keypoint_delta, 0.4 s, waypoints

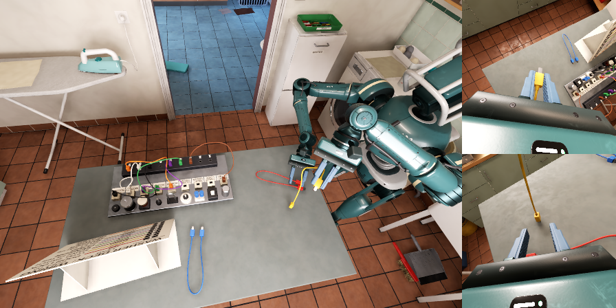R 354 884 463, -24 50 -83, -96 2 29, 43. L 291 557 296, -30 82 -49, -86 -1 52, 17. Base. Camera 968, 5 82 57, 100 -6 0

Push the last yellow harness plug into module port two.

R500503498500500501500500501 L500497500515500491485500509 B500500500
